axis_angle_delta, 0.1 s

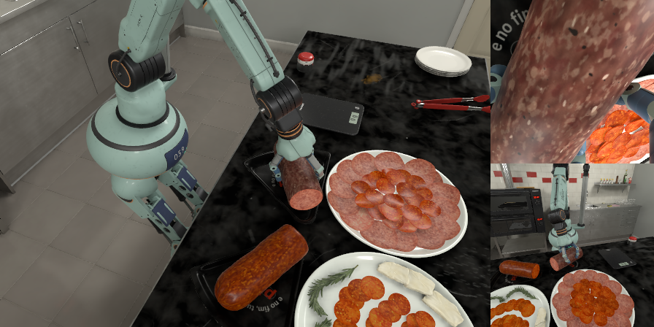R 500 -80 70, 27 19 -94, 82 46 33, 83, tips 0 -70 145, 32 24 146, -30 25 146. Camera 592 -713 733, -26 64 -72, 93 37 -1

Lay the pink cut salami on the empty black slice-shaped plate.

position: -0.1 0.0 0.3; rotation: -0.47 0.88 0.02 0.4; gripper: 6.8; thumb: 0.0 4.7 -0.3; index: -0.6 -3.1 -0.8; middle: 0.9 -3.2 -1.0
